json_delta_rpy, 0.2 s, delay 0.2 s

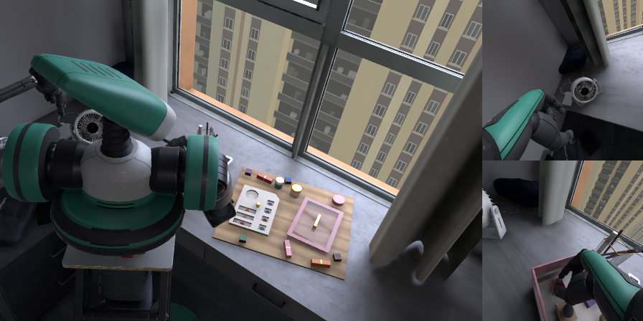R 538 -60 868, 6 36 -93, 98 -21 -2, 7, tips 15 31 125, 15 61 126, 7 45 64, -10 42 58, -21 41 52. L 453 281 1142, 0 -1 -100, -99 -17 0, 23, tips 15 -21 124, 15 -73 126, 7 -44 74, -10 -40 66, -22 -39 60. Base. Camera -741 -182 2046, 73 -11 -67, -4 -99 13

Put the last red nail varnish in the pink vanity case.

{"right": {"position": {"x": -0.8, "y": 0.2, "z": -6.6}, "rotation": {"roll": 0.5, "pitch": 0.1, "yaw": -0.5}, "grip": 0.00}, "left": {"grip": 0.25}}
